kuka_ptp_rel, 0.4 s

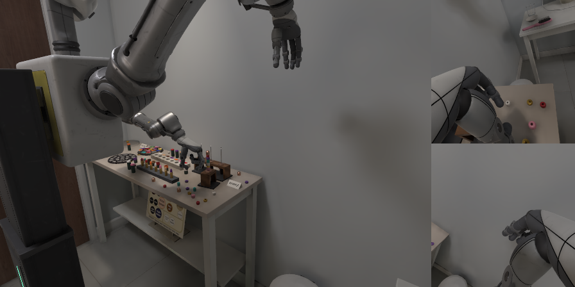R joints 25 126 -5 120 111 -59 34, 500 -455 1337, 0 0 -100, 100 0 0, 104, tips 9 -10 133, 25 112 135, 7 113 135, -11 113 131. L joints 61 33 -86 126 36 -55 58, 425 -100 921, -16 -8 -98, -50 86 1, 17, tips 16 -27 122, 18 -74 124, 7 -47 80, -10 -43 71. Torso joints 783. Base. Camera -230 -766 1298, 75 60 -27, 62 -78 -2

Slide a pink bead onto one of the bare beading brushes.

R: PTP_REL {A1 -0.28, A2 -0.04, A3 0.32, A4 -0.10, A5 0.00, A6 -0.08, A7 0.01}
L: PTP_REL {A1 -8.16, A2 -5.30, A3 -3.16, A4 -6.71, A5 -11.72, A6 -0.51, A7 3.81}
L: GRIP(16.3)
